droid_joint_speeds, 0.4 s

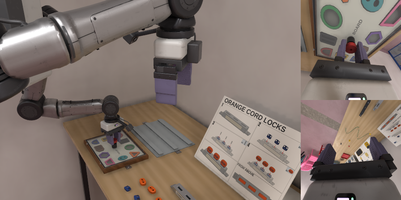R joints 99 23 -82 77 -85 103 -125, 599 -109 558, 0 0 -100, 0 100 0, 94. L joints -30 -3 29 118 12 -90 128, 165 385 60, 0 0 -100, -43 -90 0, 27. Torso joints 522. Base. Camera 757 -636 778, -34 85 -41, 93 36 -2

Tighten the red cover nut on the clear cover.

[0.00, 0.00, 0.00, 0.00, 0.00, 0.00, 0.00, 0.00, -0.21, 0.46, -0.37, 0.01, 0.25, 0.15, -0.79, 0.81, -0.002, 0.000, 0.000, 0.000]
